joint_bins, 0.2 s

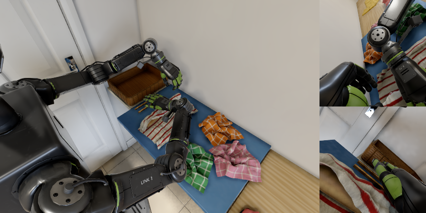R joints 53 8 -51 59 97 -67 -71, 516 77 1, -4 36 -93, -11 92 37, 29, tips 56 104 74, 27 143 97, 4 153 102, -18 145 98, -40 123 85. L joints 71 17 -46 68 74 -82 -45, 604 54 152, 17 4 -98, -17 98 1, 30, tips 15 -25 124, 21 -69 125, 4 -70 125, -12 -70 122, -28 -71 109. Torso joints 366. Base. Camera 150 -405 669, 44 54 -72, 75 -66 -4

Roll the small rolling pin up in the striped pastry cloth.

126 123 128 118 127 130 121 76 128 128 128 128 128 128 128 128 128 128 128 128 128 128 128 128 128 128 128 128 128 128 79 128 128 128 128 128 128 128 128 128 128 128 128 128 128 128 128 128 128 128
